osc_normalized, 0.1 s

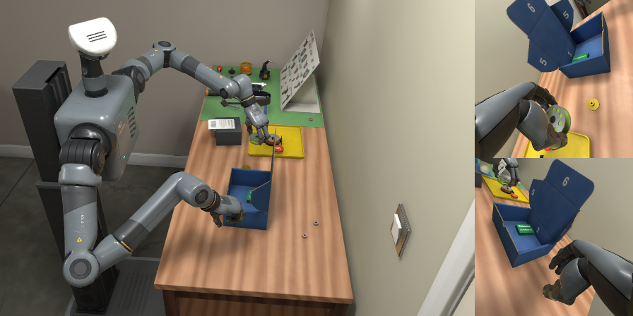R 463 -179 920, 0 8 -100, 89 45 4, 31, tips 17 23 124, 26 71 125, 6 70 125, -13 40 66. L 548 305 914, 10 11 -99, -66 75 2, 52, tips 17 -12 124, 27 -80 125, 6 -80 125, -13 -42 57. Base. Camera 523 -1127 1893, -3 80 -61, 100 5 3

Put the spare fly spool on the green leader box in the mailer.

[0.000, 0.000, 0.000, 0.000, 0.000, 0.000, 0.35, 0.000, 0.000, 0.000, 0.000, 0.000, 0.000, 0.000, 0.000, 0.000, 0.000, 0.000, 0.000, -0.019, -0.130, 0.019, -0.002, 0.001, -0.118, 0.22, 0.000, 0.000, 0.000, 0.000, 0.000, 0.000, 0.000, 0.000, 0.000, 0.000, 0.000, 0.000, 0.000, 0.000, 0.000]
